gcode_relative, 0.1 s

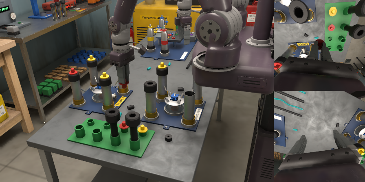R 287 -375 231, 0 0 -100, -49 87 0, 92. L 419 89 206, 2 1 -100, 23 97 1, 14. Base. Camera -17 951 681, 36 -80 -48, -93 -37 -6

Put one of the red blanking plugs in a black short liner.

T2 G91 G1 X-17.6 Y-10.0 Z10.5 A0.0 B0.0 C0.0 S8.3
